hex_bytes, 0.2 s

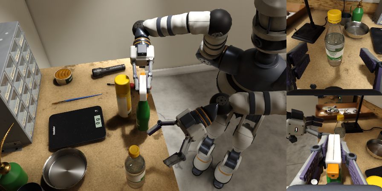R -3 566 551, 2 33 -94, -100 1 -2, 24. L 44 640 364, -82 41 -40, -44 0 90, 104. Camera 811, 0 74 67, 100 0 0

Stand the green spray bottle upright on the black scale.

95A98086E7757FB820D4D800800800800800800226
